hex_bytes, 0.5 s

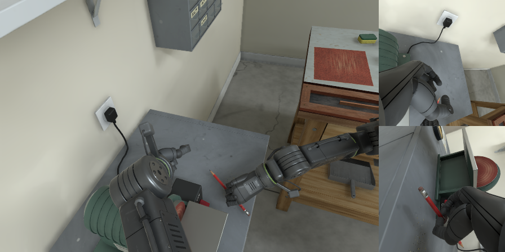R 66 676 355, -47 83 31, -74 -17 -65, 0, tips 15 29 90, 16 45 92, 5 38 54, -8 35 49, -18 34 44. L -54 441 353, 65 37 66, 71 -60 -36, 13, tips 14 -22 90, 14 -58 92, 5 -36 62, -9 -34 56, -18 -33 50. Camera 719, -6 72 69, 100 8 0

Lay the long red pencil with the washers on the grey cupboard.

8967DB8E098BAFE7D1FF48008008008008008008008008008008008008008008008007FC7FE800800800D6E800800800800800800800800800800800800800800800
